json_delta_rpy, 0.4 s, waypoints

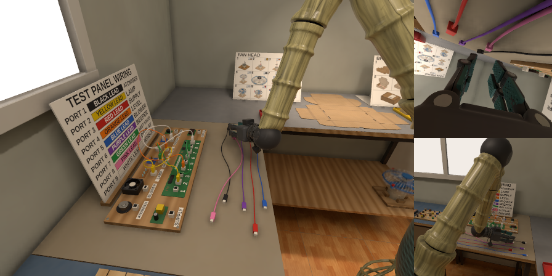R 611 -481 44, 44 -82 -36, 88 47 0, 34. Camera 600 305 462, 15 -85 -51, -98 -17 0

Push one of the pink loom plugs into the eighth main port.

{"arm": {"position": {"x": 3.7, "y": -4.8, "z": -27.5}, "rotation": {"roll": 0.1, "pitch": 0.0, "yaw": 0.5}, "grip": 0.18}}
